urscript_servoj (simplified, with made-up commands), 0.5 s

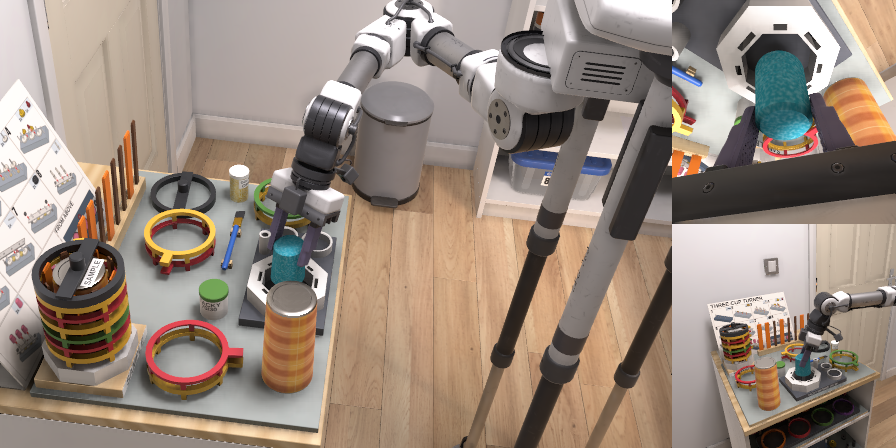R joints 63 86 -95 141 -103 71 -161, 581 111 129, 18 31 -93, -87 50 0, 50. Torso joints 667. Base. Camera 470 1077 1005, 3 -77 -64, -99 -11 8
servoj([1.1013, 1.4948, -1.6495, 2.4660, -1.7981, 1.2324, -2.8049])
rq_move(139)
set_torso([0.667])
set_base([0.000, 0.000, 0.0000])

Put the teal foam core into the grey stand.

servoj([1.1030, 1.4843, -1.6564, 2.4649, -1.8096, 1.2359, -2.8073])
rq_move(141)
set_torso([0.666])
set_base([0.000, 0.000, -0.0001])
